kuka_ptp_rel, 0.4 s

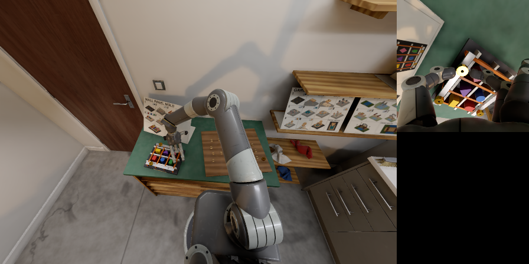R joints -14 64 37 88 -61 55 -147, 511 379 924, -5 -2 -100, -93 -37 6, 28, tips 0 -27 158, 30 125 157, 0 25 160, -30 125 157. Torso joints 930. Base. Camera 14 164 1792, 60 6 -79, 9 -100 0

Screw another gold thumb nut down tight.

PTP_REL {A1 -0.14, A2 0.41, A3 -0.19, A4 -0.18, A5 -0.20, A6 -0.30, A7 -0.08}
GRIP(20.1)
SET_thumb({thumb_x 0.0, thumb_y 1.5, thumb_z -0.1})
SET_middle({middle_x 0.0, middle_y -5.9, middle_z -0.8})
SET_ring({ring_x 0.0, ring_y -1.0, ring_z 1.0})
